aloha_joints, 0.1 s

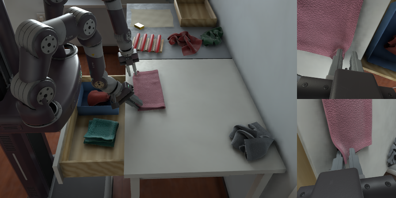R joints -52 22 61 92 50 -42 -95, 389 47 161, 70 7 -71, 71 7 70, 15. L joints 18 7 62 98 37 4 -139, 363 279 163, 18 2 -98, -98 -11 -18, 20. Torso joints 674. Base. Camera 377 -855 1015, 5 74 -67, 100 -4 2
[0.317, 0.119, 1.074, 1.716, 0.653, 0.067, -2.425, 0.21, -0.905, 0.378, 1.073, 1.606, 0.867, -0.725, -1.654, 0.16, 0.674, 0.000, 0.000, 0.000]

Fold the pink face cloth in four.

[0.318, 0.091, 1.097, 1.732, 0.650, 0.058, -2.425, 0.28, -0.924, 0.355, 1.080, 1.635, 0.878, -0.731, -1.643, 0.24, 0.674, 0.000, 0.000, 0.000]
